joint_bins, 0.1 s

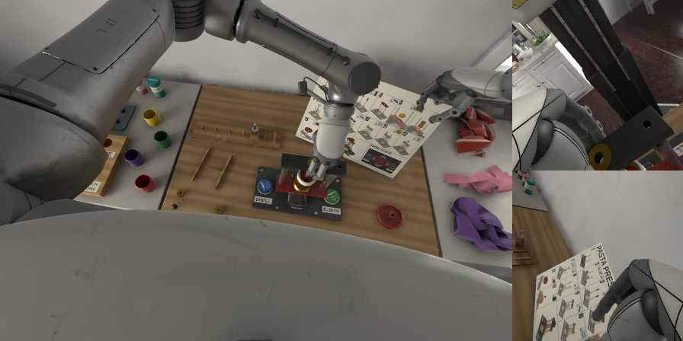R joints 11 58 1 130 68 -81 5, 529 -369 1155, 1 0 -100, 82 58 1, 14, tips 15 30 134, 17 72 136, 7 47 80, -11 44 72. L joints 88 15 -88 100 123 -71 -90, 388 -109 1065, 0 0 -100, 100 0 0, 32, tips 15 -27 134, 26 -75 135, 7 -75 135, -11 -47 60. Torso joints 911. Base. Head 9 66. Camera 115 6 1586, 40 6 -91, 15 -99 0

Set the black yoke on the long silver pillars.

128 128 128 128 128 128 128 34 128 128 128 128 128 128 128 128 128 128 128 128 127 129 128 128 127 130 128 42 128 128 128 128 128 128 128 128 128 128 128 128 128 128 128 128 128 128
